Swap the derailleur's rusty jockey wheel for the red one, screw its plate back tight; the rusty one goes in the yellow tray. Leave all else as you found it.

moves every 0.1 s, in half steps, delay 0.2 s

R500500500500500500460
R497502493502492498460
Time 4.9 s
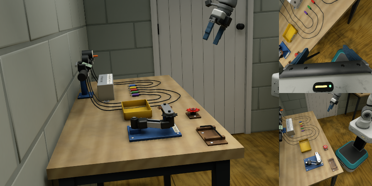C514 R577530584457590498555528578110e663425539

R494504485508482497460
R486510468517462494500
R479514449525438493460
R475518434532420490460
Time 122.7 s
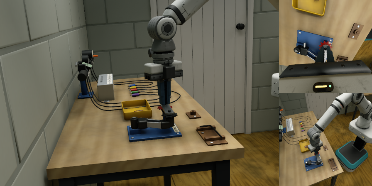C514 R515566481499600500595500531007e592462509

R500500502500612498500
R502500502498612498500
R502500500498612500500
R502502500500612500500
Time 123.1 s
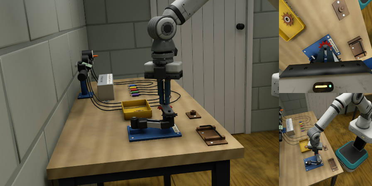C514 R515566481500600500588500452007e592462509

R502502500500612498500
R502502500500612498500
R502502500498610500500
R502502500498610500500
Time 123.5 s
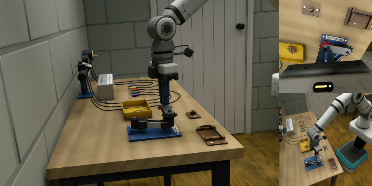C514 R515566481500600500525500403007e592462509

R502502500498612500500
R502502500500612498500
R502502500500612498500
R502502500498612500500
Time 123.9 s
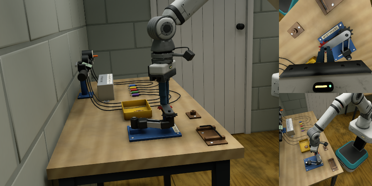C514 R515566481500600500447500415007e592462509

R502502500498612500500
R502502500498612500500
R500502500500612500500
R500502500500612500500
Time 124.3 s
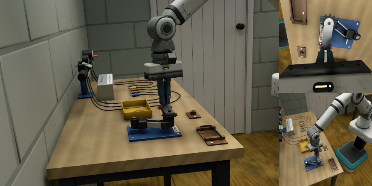C514 R515566481500600500402500481007e592462509

R500502500498612500500
R500502500498604500510
R500502500500566500507
hold
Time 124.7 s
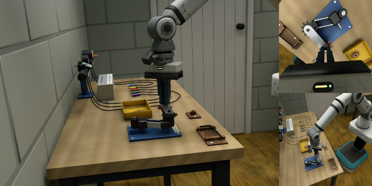C514 R516566481500600500419500558007e592462509

R500502500500504500500
hold
hold
hold
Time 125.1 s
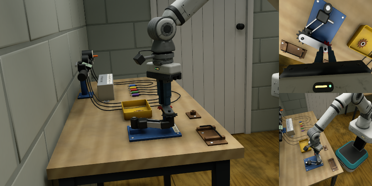C514 R515567481500600500439500580014e592462509

hold
R500498500500454500500
R500498500500410500500
R500498500502390500500
R500500500502388500500
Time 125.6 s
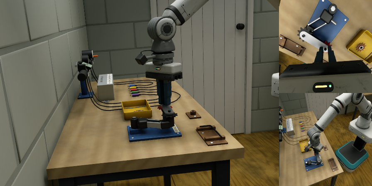C514 R515566481500600500424500565014e592462509

R502500498500388500500
R502500500500388500500
R500498502500388500500
R500498500502388500500
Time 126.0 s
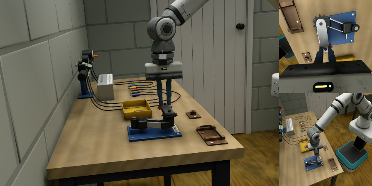C514 R516566481500600500401500489014e592462509

R500500500502388502500
R500500500500388500500
R500498500500388500500
R500500500500388500500
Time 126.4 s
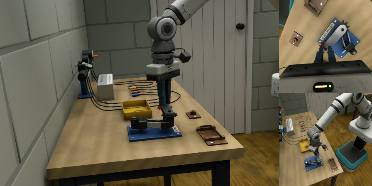C514 R516566481500600500440500420014e592462509

R502500500502388500500
R500500500502390500500
R500498500500390500500
R500498500500388500500
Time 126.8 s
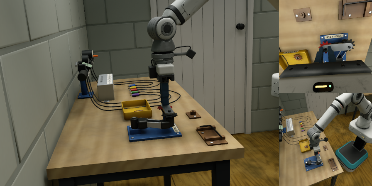C514 R516566481500600500517500401014e592462509

R500498500502388502500
R500500500502388502500
R502500500500388500500
R500500502500388500500
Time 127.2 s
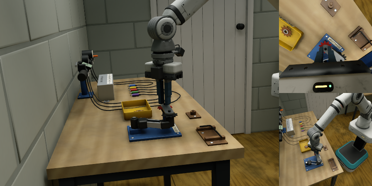C514 R515566481499600500583501445014e592462509

R500500500502388500500
R500498500502388500500
R500498500502388500500
R500500500500388500500
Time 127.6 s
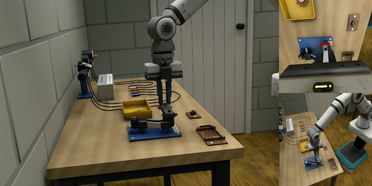C514 R516566481500600500597500523014e592462509

R502500500500388500500
R500500500500390500500
R500498500500390502500
R500498500500396500500
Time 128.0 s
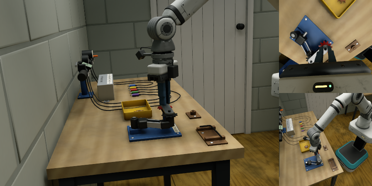C514 R516566481500600500550500587014e592462509

R502498500500432500500
R500500500
hold
hold
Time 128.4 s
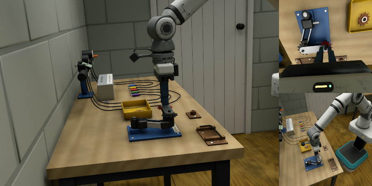C514 R516566481500600500492500600014e592462509

R500500500500500500486
hold
hold
hold
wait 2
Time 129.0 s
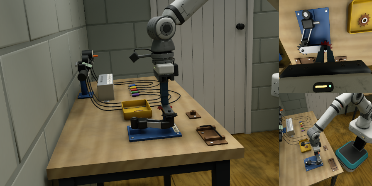C514 R515566481500600500492500600008e592462509

R502500500500508500500
R502500500500546500500
R502500500500586500500
R500500500500606500500
R500500500500610500500
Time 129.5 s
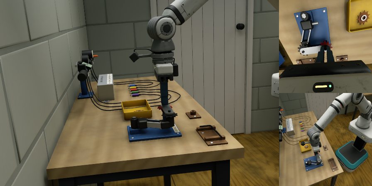C514 R515566481500600500506500600007e592462509

R500500500498612500500
R500500500498612500500
R500500500498612500500
R500500500500612500500
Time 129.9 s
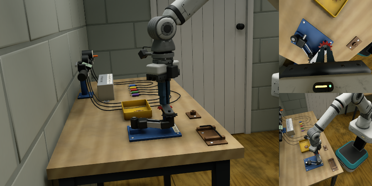C514 R515566481500600500575500566007e592462509

R500500500500612500500
R500500500498612500500
R500500500498612500500
R500500500498612500500
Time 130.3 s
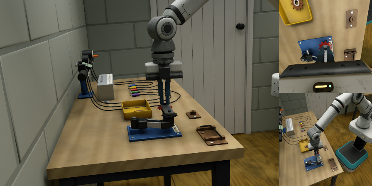C514 R515566481500600500600501491007e592462509

R500500500498612500500
R500500500498612500500
R500500500498612498500
R500500500498610498500
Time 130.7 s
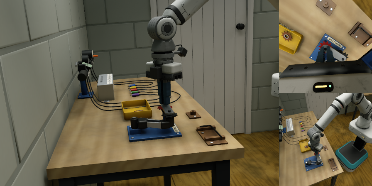C514 R515566481499600500561500421007e592462509

R500500500500610500500
R500500500500612500500
R500500500500612500500
R500500500498612500500
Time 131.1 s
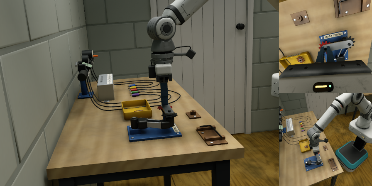C514 R515566481500600500485500401007e592462509

R500500500498612500500
R500500500500612500500
R500500500500612500500
R500500500500612500500
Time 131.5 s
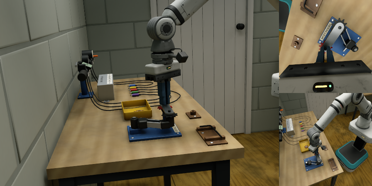C514 R515566481501600500418500443007e591462509

R502500500498612502500
R500500500500612502500
R502500500500612500500
R500500500500604500510
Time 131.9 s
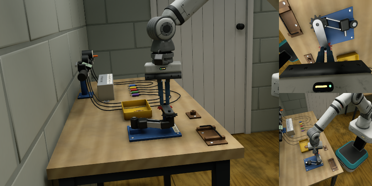C514 R515566481500600500402500521007e592462509

R500500500498566500507
hold
R502500500500504500500
R502500500
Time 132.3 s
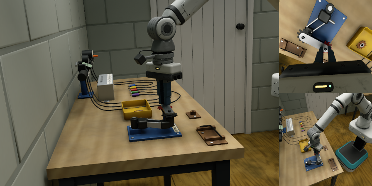C514 R515566481500600500438500578017e592462509

hold
hold
hold
hold
R500500500500454500500
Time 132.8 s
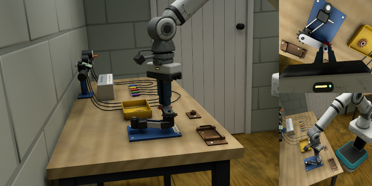C514 R516566481500600500439500579014e592462509

R500500500500410500500
R500498500500390500500
R500498500500388500500
R500500500502388500500
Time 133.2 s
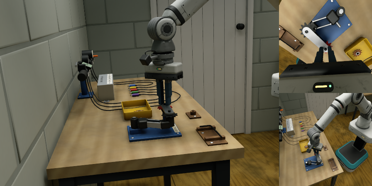C514 R516567481500600500412500548014e592462509

R500500500502390500500
R500500500500388500500
R500498502500388500500
R500500502500388500500
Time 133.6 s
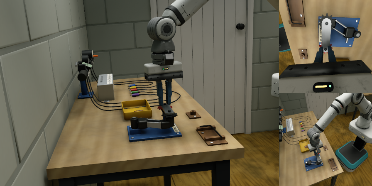C514 R516566481500600500405500469014e591462509

R500500500502388500500
R500500500502388500500
R502498500500390500500
R502498500500390500500
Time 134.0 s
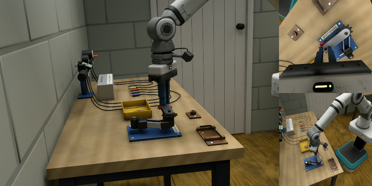C514 R515567481500600501457501410014e591462509

R500500500500388500500
R500500500502388500500
R500500500502388500500
R500498500500388500500
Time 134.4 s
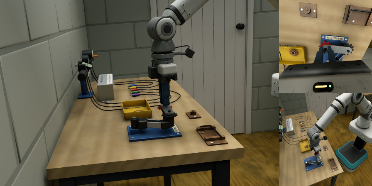C514 R516566481500600500536500407014e592462509

R500500500500388500500
R500500500500388500500
R502500500502388500500
R500500500502390500500
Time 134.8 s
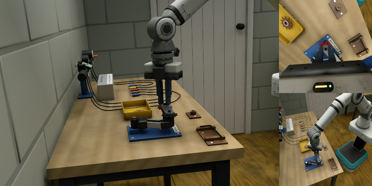C514 R515566481500600500593500463014e592462509

R500500500500390500500
R500500500500388500500
R500498500500396502500
R500498500500434502500
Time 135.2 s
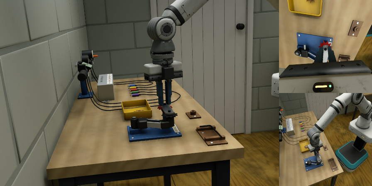C514 R515567481500600500591500541014e591462509

R502498500500474500500
hold
R500500500
R500500500500500500486
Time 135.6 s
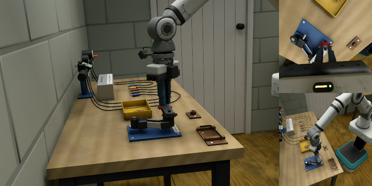C514 R516566481500600500567500574014e592462509

hold
hold
hold
hold
hold
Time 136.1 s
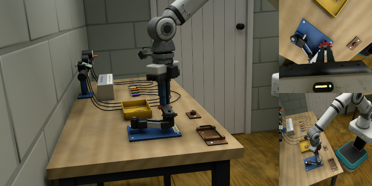C514 R515566481500600500567500574007e592462509

R500500500500508500500
R500500500500546500500
R500500500500586500500
R500500500498606500500
R500500500498612500500
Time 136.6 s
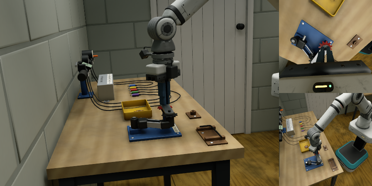C514 R515566481500600500577500564006e592462509

R500500500500612500500
R500500500500612500500
R500500500498612500500
R500500500498612500500
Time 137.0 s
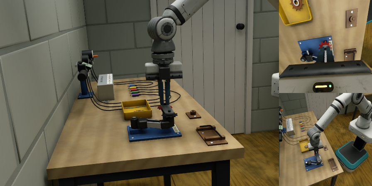C514 R515566481500600500600500490006e592462509

R502500500498612500500
R502500500500610500500
R502500500498610500500
R502500500498612498500
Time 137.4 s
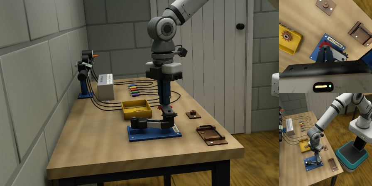C514 R515566481500600500561500421006e592462509

R502500500498612498500
R502502500500612500500
R502502500500612500500
R502502500498612500500
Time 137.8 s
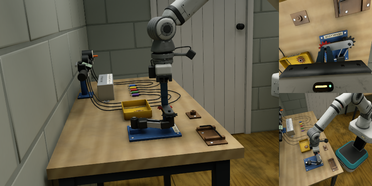C514 R515566481500600500485500401006e592462509

R502502500498612500500
R502502500498612500500
R502502500498610498500
R502502500498610498500
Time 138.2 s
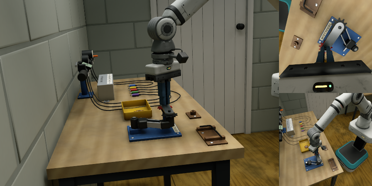C514 R515566481500600500417500444006e592462509

R500502500500612500500
R500502500500614500500
R500502500498614500500
R500502500498606500510
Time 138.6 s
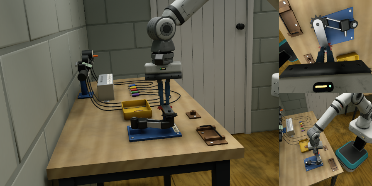C514 R515566481500600500402500520007e591462509

R500502500500566500507
R500502500500524500500
R500502500500504500500
hold
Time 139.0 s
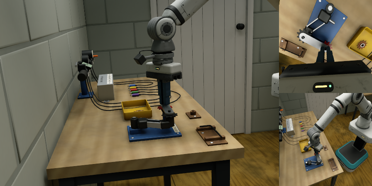C514 R516566481500600500438500578006e591462509

hold
R500494500500454500500
R500490500500408500500
R500488500500388502500
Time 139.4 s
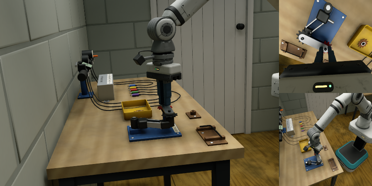C514 R516567481500600500439500579014e591462509

R500490498500386502500
R501492496502386500500
R501496492502386500500
R502500486500386500500
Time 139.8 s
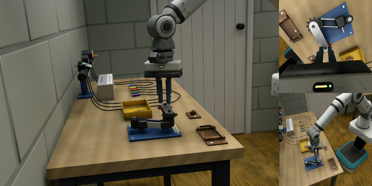C514 R516565481500600499402500518014e592461510

R502500484500386500500
R503500482500386500500
R503500478500386500500
R503500476500386500500
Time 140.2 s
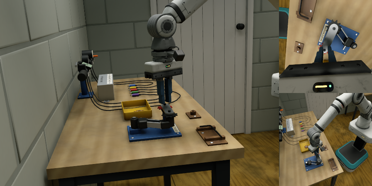C514 R516564478500600500420500440014e592462508

R504498474500386502500
R502498474500386502500
R502498474500386500500
R502500474502386500500
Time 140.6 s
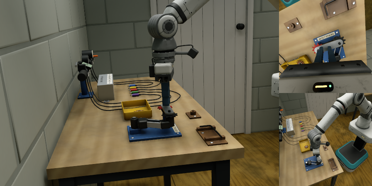C514 R516564473500600500491500400014e592463506

R504498474502386500500
R503498476500386502500
R503500478500386500500
R503500480500386500500
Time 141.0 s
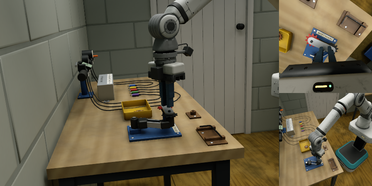C514 R517564468501600500568500426014e592465503

R503500482500386500500
R502498486500388502500
R501498490500388502500
R501500494502386500500
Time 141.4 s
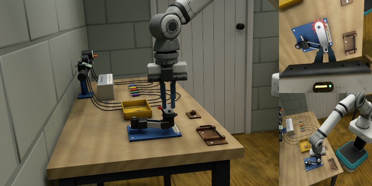C514 R517564463501600500600499501014e592466501

R500502498502386500500
R500506500500386500500
R500508502500386500500
R500510502500386500500
